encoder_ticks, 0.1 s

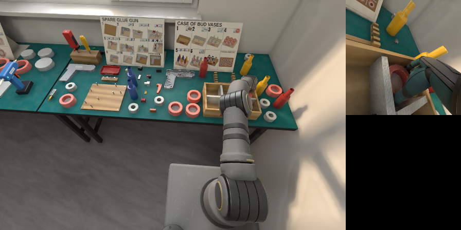R joints -1 78 -39 54 27 23 25, 652 -227 46, 1 -2 -100, 70 -71 3, 60, tips 13 -10 103, 13 87 104, 5 37 62. Torso joints 532. Base. Head 4 57. Camera 10 164 771, 54 4 -84, 7 -100 0
2033,2934,1603,2666,2360,2314,2328,60,13,-10,103,13,87,104,5,37,62,532,0,0,2048,2096,2701

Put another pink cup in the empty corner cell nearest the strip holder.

2025,2873,1606,2703,2350,2333,2302,59,13,-10,104,13,89,103,5,37,62,532,0,0,2048,2096,2701
